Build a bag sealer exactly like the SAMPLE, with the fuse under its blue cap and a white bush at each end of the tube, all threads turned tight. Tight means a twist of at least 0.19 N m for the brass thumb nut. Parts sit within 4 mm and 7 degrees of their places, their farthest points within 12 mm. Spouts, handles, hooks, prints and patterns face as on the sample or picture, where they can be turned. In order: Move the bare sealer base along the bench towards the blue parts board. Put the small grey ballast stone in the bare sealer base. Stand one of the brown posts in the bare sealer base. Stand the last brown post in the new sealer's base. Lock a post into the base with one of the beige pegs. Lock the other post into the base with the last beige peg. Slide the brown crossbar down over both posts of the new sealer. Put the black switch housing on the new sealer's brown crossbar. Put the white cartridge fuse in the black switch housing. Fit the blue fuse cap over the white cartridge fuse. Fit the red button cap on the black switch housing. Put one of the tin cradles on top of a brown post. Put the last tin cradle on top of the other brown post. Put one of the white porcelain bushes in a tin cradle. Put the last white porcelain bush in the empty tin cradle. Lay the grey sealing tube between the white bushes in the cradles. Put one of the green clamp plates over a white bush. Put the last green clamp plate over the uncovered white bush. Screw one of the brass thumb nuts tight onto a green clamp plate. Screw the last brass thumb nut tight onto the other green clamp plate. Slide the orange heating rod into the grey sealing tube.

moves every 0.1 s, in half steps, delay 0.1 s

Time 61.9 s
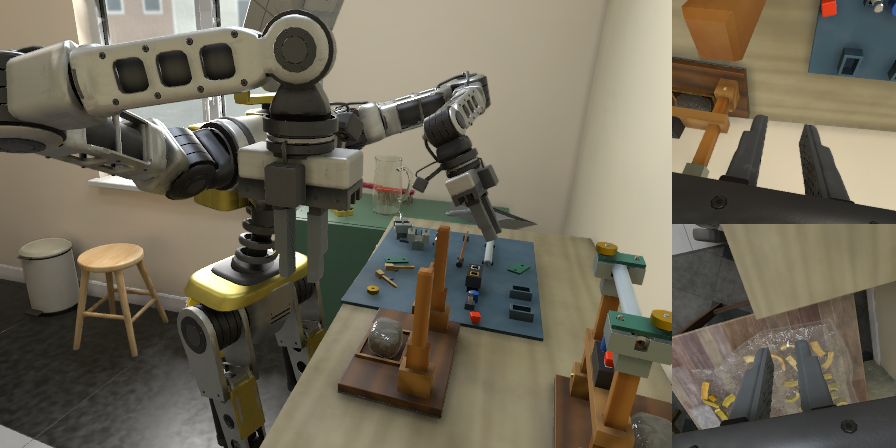C520 R493553361500600500594500466020e423511370 L577577455546585474550500587029e578521536

L512504514
L504502505
L501500502500500500500
L500500500
hold
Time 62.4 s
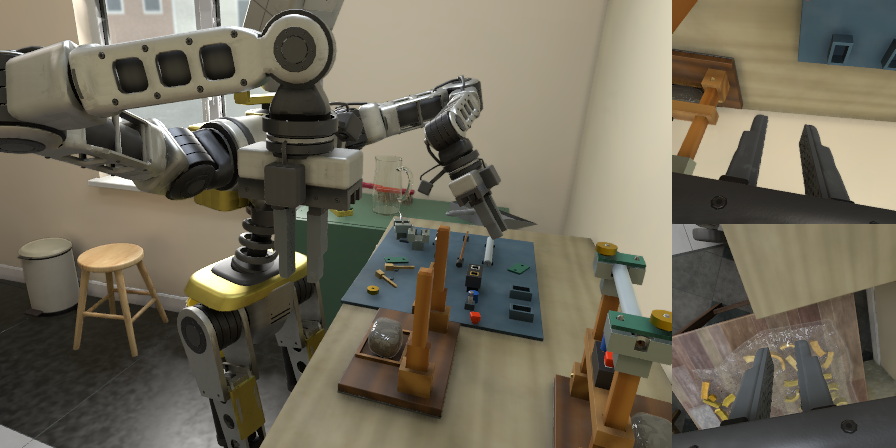C520 R493553361500600500594500466020e423511370 L580577459549582471551500586029e577523542

hold
hold
B500500503
B500500512
B500500525
R503500500 B500500538
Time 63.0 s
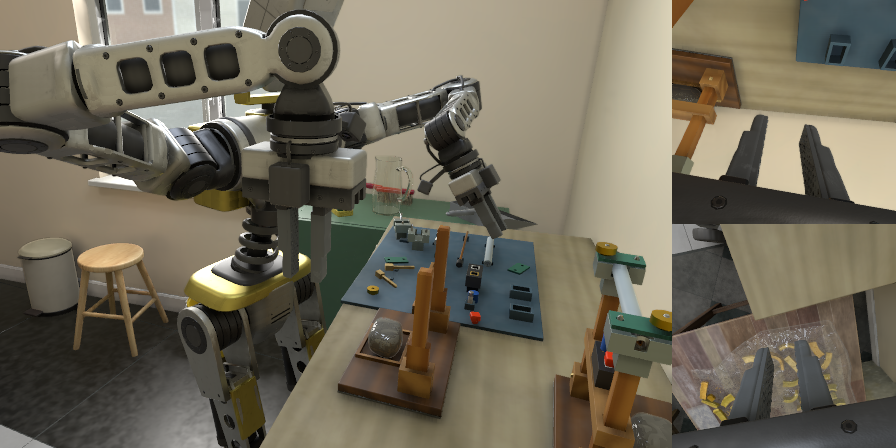C520 R495553362500600500594500467020e424511369 L580577461550582472549500587029e577523544

L503500503 B500500549
R501500502 B500500558
R501500502499498498500 B500500565
B500500570
R500498500500500500500 B500500573
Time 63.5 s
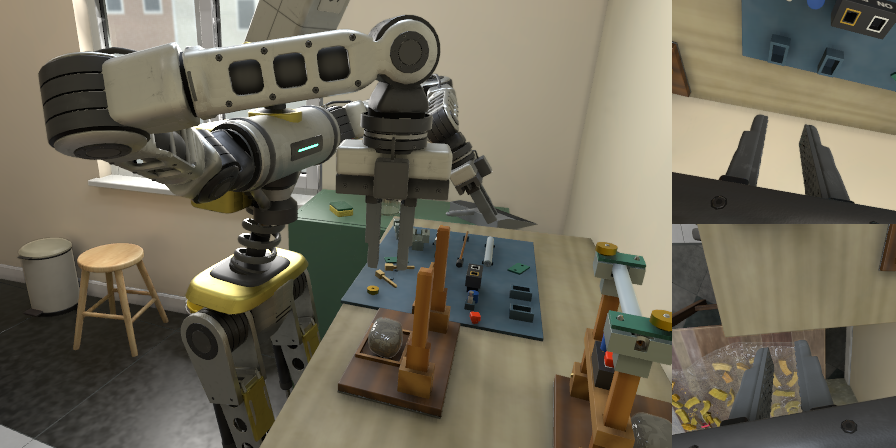C520 R519553370500600500599500487020e448511364 L583577484554582482531500595029e563523565

B500500574
B500500572
B500500567
B500500559
B500500551
